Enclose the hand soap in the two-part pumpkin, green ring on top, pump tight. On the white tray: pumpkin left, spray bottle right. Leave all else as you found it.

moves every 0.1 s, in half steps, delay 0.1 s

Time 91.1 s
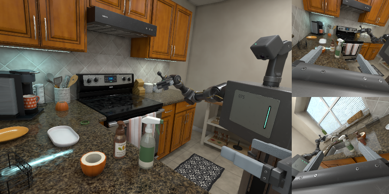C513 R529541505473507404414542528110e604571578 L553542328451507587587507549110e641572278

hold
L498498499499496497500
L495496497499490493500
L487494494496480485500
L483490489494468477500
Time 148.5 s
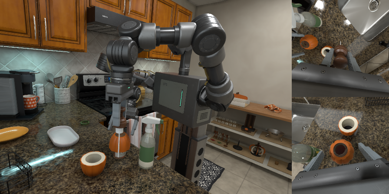C513 R474586424483577438403500526110e438509498 L482551369500600500476500403041e544477383

R447470435500448500500
R447486428498446499500
R448504429498448499500
R450520435498448499500
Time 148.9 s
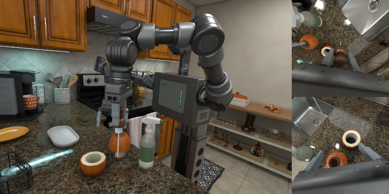C513 R465578413505577437400500491110e431515509 L481551370500600500476500403041e544477383

R455538444498448499500
R462556452498448499500
R470562462500452500500
R479558471499462502500
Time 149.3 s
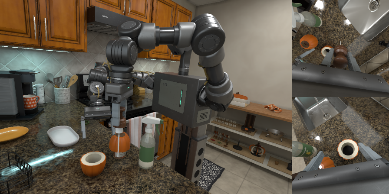C513 R455585401529577443410501456110e431523503 L481551370500600500476500403041e545477383

R485542481499472502500
R494528490499484502500
R496510496498492499500
R498504499
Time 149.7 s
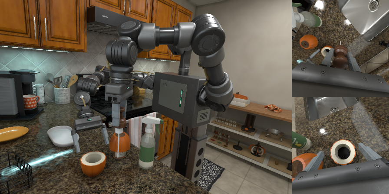C513 R452594396540577450422500438110e435528494 L481551369500600500476500403041e544477383

R499500502500500500500
R500500500
hold
hold
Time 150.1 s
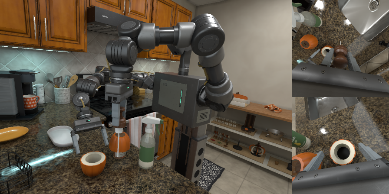C513 R452595396541576450422500437110e435529494 L481551370500600500476500403041e544477383

R499516502
R500534500
R504556496
R509566487
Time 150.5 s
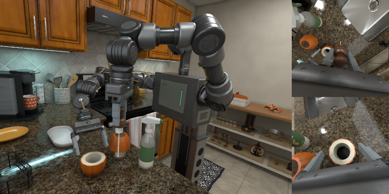C513 R452599396541577450422500437110e435532493 L481551370500600500476500403041e544477383

R514568480
R517558479
R513540487
R508524493
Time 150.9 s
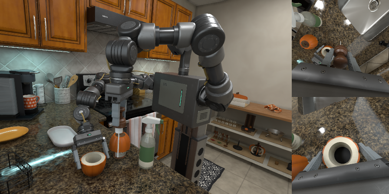C513 R454611393541577450422500437110e437539489 L481551369500600500476500403041e544477383

R501510498
R500504500
R500500500
R500500500500500500475
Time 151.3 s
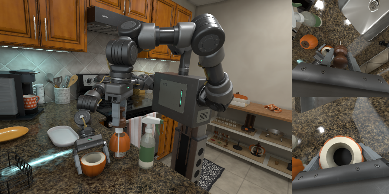C513 R455614392541577450422500437110e438541487 L481551370500600500476500403041e544477383

hold
hold
hold
hold
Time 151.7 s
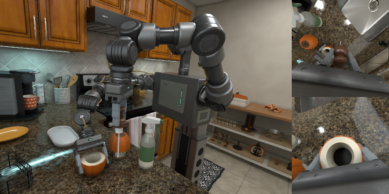C513 R455614392541577450422500437099e438541487 L481551369500600500476500403041e544477383

hold
R502482501
R499464502500502500500
R489446508500514500500
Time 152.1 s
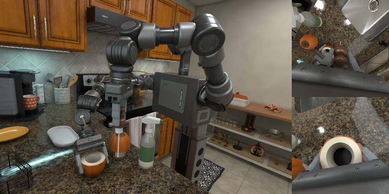C513 R455613392541577450422500437099e438541488 L481551369500600500476500403041e544477383

R477444520500530500500
R468456529500542500500
R463476533500548500500
R461490534500552500500
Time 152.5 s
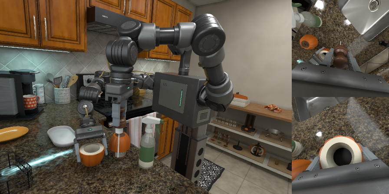C513 R451603395531577444412500452099e433536496 L481551369500600500476500403041e544477383

R461494534500554500500e477498549
R461492534500554500500e483492543
R462492535500552500500
R461492537500552500500
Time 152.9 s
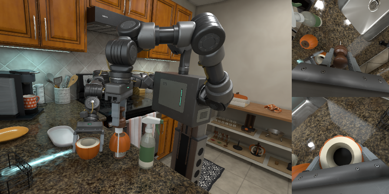C513 R443601401508577436401500487099e428535506 L481551369500600500476500403041e544477383

R459488537500552500500
R461492538500552500500
R461492538500552500500
R461492538500552500500
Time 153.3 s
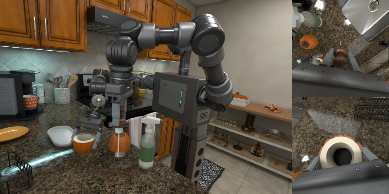C513 R435600409485576437403500524099e427534510 L481551370500600500476500403041e544477383

R462492539502552501500
R462492539502552501500
R464492540502552501500
R469492536500546500500e513476475
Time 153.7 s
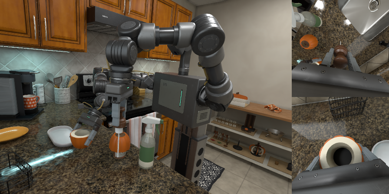C513 R427598417463576447418500557099e428531509 L481551370500600500476500403041e544477383

R476494530500536500500
R483496521502524501500
R492498512502514501500
hold
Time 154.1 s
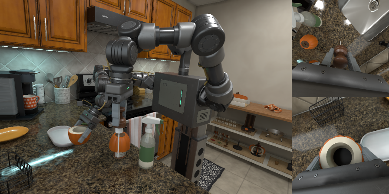C513 R421597423451576458435500576099e430527505 L481551369500600500476500403041e544477383

R499500502
hold
hold
hold
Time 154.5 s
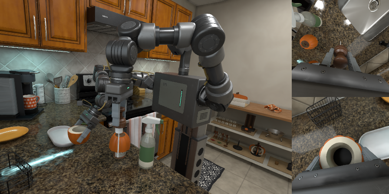C513 R421597423449576459437500578099e430527504 L481551369500600500476500403041e544477383

R487502512
R471504526
R447508547501502498500
R430510563
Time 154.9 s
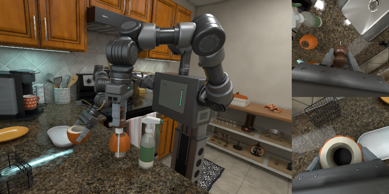C513 R417598426450576460437500578099e427528510 L481551369500600500476500403041e545477383

R417512572
R417514572
R424522567
R436530555e490522569
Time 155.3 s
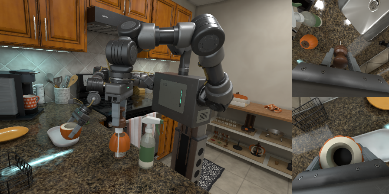C513 R402600439450577460438500578099e423531524 L481551370500600500476500403041e544477383

R460544536e495528542
R484552514e497530514
R498544504
R500526500
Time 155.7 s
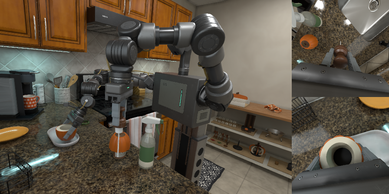C513 R393610447450577460438500578099e422538533 L481551370500600500476500403041e544478383

hold
R502504501
hold
hold
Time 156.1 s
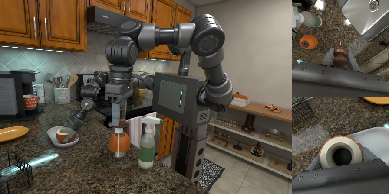C513 R393612447450577460438500578099e422539533 L481551370500600500476500403041e544478383

hold
R501500498500500500511
hold
hold
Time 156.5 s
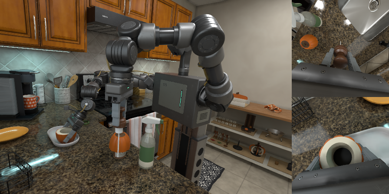C513 R393612446450577460438500578099e422539533 L481551370500600500476500403041e544478383

hold
hold
hold
R503492504
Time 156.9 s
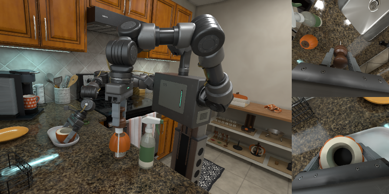C513 R393613446450577460438500578110e422539533 L481551369500600500476500403041e544478383

R508480506
R515458514
R525434522
R528426541501504498470
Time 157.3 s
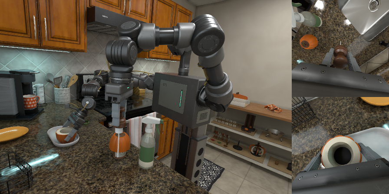C513 R395609448450577460438500578110e422537534 L481551369500600500476500403041e544478383

R528436568502510496500
R521460591503516495500
R514484606503520495500e505472565
R511500611504522493500e507480566
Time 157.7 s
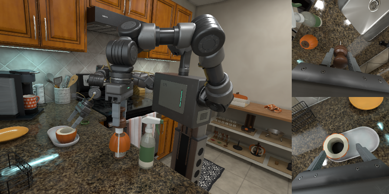C513 R400596462449578464444501583082e422527546 L481551369500600500476500403041e544478383

R509506615504522493500e511474566
R509508615505522491500e517464564
R509508615505522491500e520464566
R510506613504522493500e521478569
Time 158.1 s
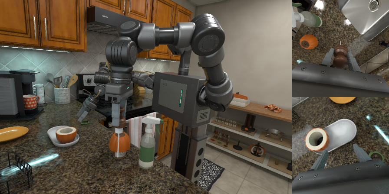C513 R402597485448581474457501590080e425521561 L481551370500600500476500403041e544477383

R511506611505522494500e522486572
R510506599504520493500e524488564
R507506580503518495500
R505504556502512496500
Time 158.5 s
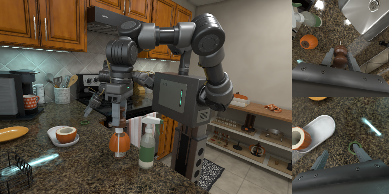C513 R404598504448584482469501595080e429519572 L481551370500600500476500403041e544477383

R503502533504506497500
R503500517
hold
R500500500500502500500
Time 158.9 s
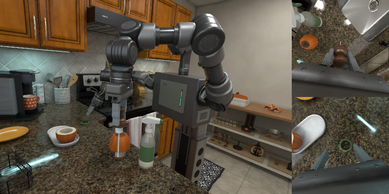C513 R404599512449585486474500597080e431520578 L481551370500600500476500403041e544477383

hold
hold
R497508505
R492520512
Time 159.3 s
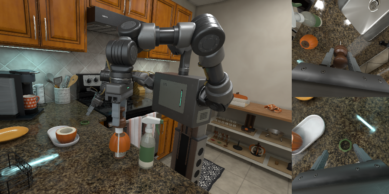C513 R404599512449585487475500597080e431520577 L481551370500600500476500403041e544477383

R484538519
R479552519
R476562512
R477560502
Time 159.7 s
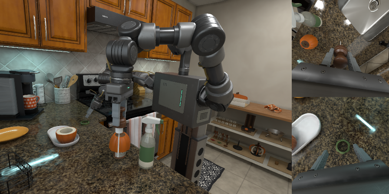C513 R402605515449585487475500597080e431525581 L481551370500600500476500403041e544477383

R481554497
R487544495
R491530495
R495516497
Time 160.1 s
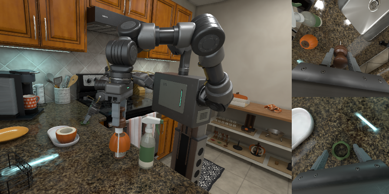C513 R397617515449585487475500597080e430531580 L481551369500600500476500403041e544477383

R498506499
hold
hold
R500500500500500500460
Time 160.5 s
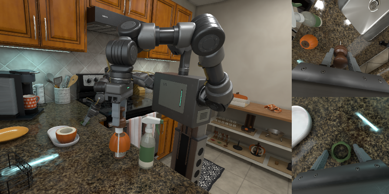C513 R397619515449585487475500597080e430533580 L481551370500600500476500403041e544477383

hold
hold
hold
hold
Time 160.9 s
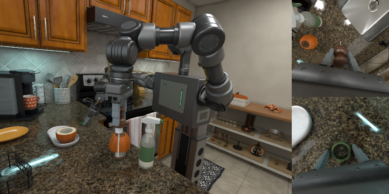C513 R397619515449585487475500597066e430533580 L481551370500600500476500403041e544477383

hold
hold
hold
R500482500e502486501
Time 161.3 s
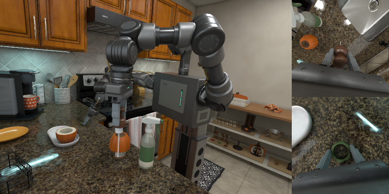C513 R397619515449585487475500597059e430533580 L481551370500600500476500403041e544477383

R501462498500498500500e504472502
R505432485500494500500
R513412471500490500500
R519400449500484500500
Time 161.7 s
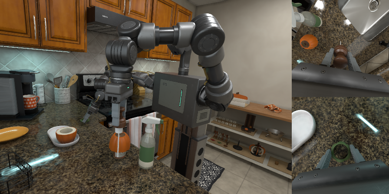C513 R397612514449585486473500596059e430528580 L481551370500600500476500403041e544477383

R522402435502480501500
R524404425502476501500
R527408424500476500500e500438455
R535414421500474500500e503438454
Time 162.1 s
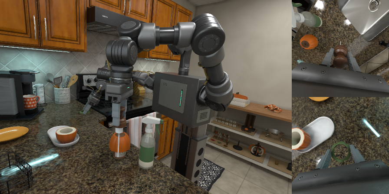C513 R401592502451585480461500592059e430518574 L481551370500600500476500403041e544477383

R543424419500474500500e504438448
R553436413501472498500e507432437
R560452407501474498500e507436432
R568466405500474500500e507448423
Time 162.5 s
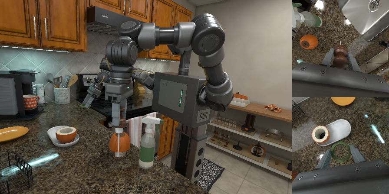C513 R411575484457585470443499582059e431501560 L481551370500600500476500403041e544477383

R575482405498474499500e505464420
R579490405498474499500e505472415
R579498410498476499500e506480409
R582502409500476500500e509482406
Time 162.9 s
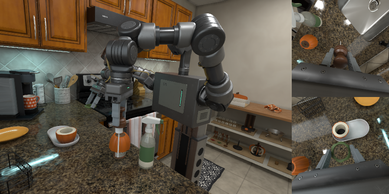C513 R424572467462585464431500572059e432495547 L481551369500600500476500403041e544477383

R582502409500476500500e514484406
R585504411500476500500e516488405
R585506415498476499500e515502409
R591512418498474499500
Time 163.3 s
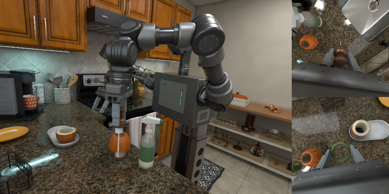C513 R443573447469585457419499558059e436492522 L481551369500600500476500403041e544477383

R591518422500474500500
R593524426500476500500
R593526431500476500500
R582526443498480499500
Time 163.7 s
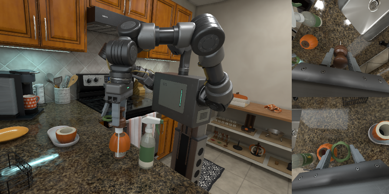C513 R462577431477585453410500543059e442495504 L481551370500600500476500403041e544477383

R566520457498484499500
R541514476498490499500
R522508487500494500500
R509504496
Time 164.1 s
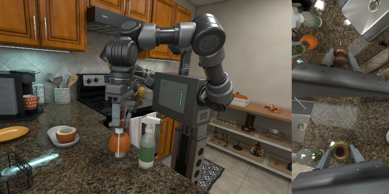C513 R473580424482585450406500534059e445497496 L481551369500600500476500403041e544477383

R504502497500498500500
hold
R500498500
hold
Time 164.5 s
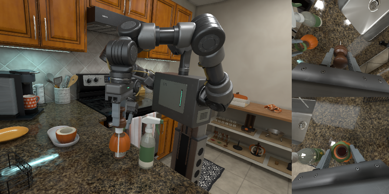C513 R475581423482585450406500533059e445498494 L481551369500600500476500403041e544477383

hold
R500512500e502502496
R500524500
R500534500
